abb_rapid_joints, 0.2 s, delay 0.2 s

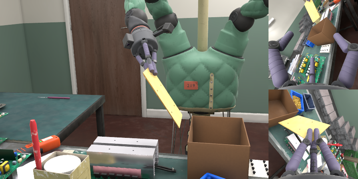R joints 1 33 18 79 103 9 -34, 781 -118 1060, 77 34 -54, 56 6 83, 6. L joints 39 43 13 84 72 78 11, 594 296 993, 52 -85 -7, -81 -47 -34, 102. Torso joints 244. Camera 1592 39 1236, -93 -24 -27, -24 97 -4
T_ROB_R: MoveAbsJ [0.7,33.4,18.2,79.3,103.1,8.6,-33.7], vmax, fine, tool0;
T_ROB_R: g_MoveTo 5.9;
T_ROB_L: MoveAbsJ [38.9,42.7,12.7,83.5,72.2,77.7,10.8], vmax, fine, tool0;
T_ROB_L: g_MoveTo 102.0;
Set_torso [244.3];

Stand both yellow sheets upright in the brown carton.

T_ROB_R: MoveAbsJ [-13.6,27.5,36.9,63.4,102.9,-14.3,-38.2], vmax, fine, tool0;
T_ROB_R: g_MoveTo 0.3;
T_ROB_L: MoveAbsJ [38.9,42.7,12.7,83.5,72.3,77.6,10.8], vmax, fine, tool0;
